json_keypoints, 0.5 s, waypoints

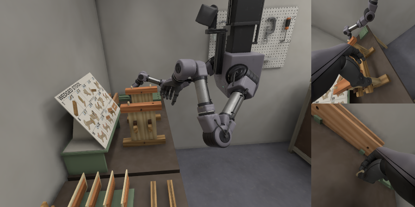R 734 -341 870, 0 0 -100, 100 9 0, 4, tips 16 37 124, 21 57 125, 5 54 125, -12 41 57, -27 39 52. L 410 234 1074, 25 3 -97, -24 97 -3, 57, tips 15 -11 124, 24 -82 126, 5 -82 126, -14 -83 121, -36 -83 109. Base. Camera 439 1048 1416, 6 -91 -40, -100 -4 -5
{"right": {"points": [733.7, -342.0, 989.6, 722.0, -342.5, 869.6, 745.5, -340.5, 869.7], "thumb": [15.6, 36.9, 124.2], "index": [21.3, 57.0, 125.0], "middle": [5.0, 54.1, 125.2], "ring": [-11.6, 41.4, 56.5], "little": [-27.4, 38.7, 52.3]}, "left": {"points": [380.7, 231.0, 1190.3, 401.3, 271.3, 1072.8, 419.4, 196.8, 1075.4], "thumb": [15.2, -10.8, 124.2], "index": [23.7, -82.5, 125.7], "middle": [5.0, -82.5, 125.6], "ring": [-14.0, -82.5, 121.5], "little": [-35.6, -82.8, 109.1]}, "base": [0.0, 0.0, 0.000]}

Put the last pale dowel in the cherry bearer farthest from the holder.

{"right": {"points": [751.7, -309.7, 1094.0, 740.9, -308.6, 974.1, 760.6, -305.5, 974.0], "thumb": [16.5, 46.3, 121.5], "index": [21.2, 51.8, 123.3], "middle": [5.0, 49.8, 122.9], "ring": [-11.5, 41.4, 56.4], "little": [-27.3, 39.1, 51.9]}, "left": {"points": [380.8, 230.9, 1190.3, 401.4, 271.4, 1072.8, 419.5, 196.7, 1075.4], "thumb": [15.3, -10.8, 124.3], "index": [24.0, -82.7, 125.7], "ring": [-14.0, -82.4, 121.5], "little": [-35.2, -82.0, 109.3]}, "base": [-0.2, 0.2, 0.000]}
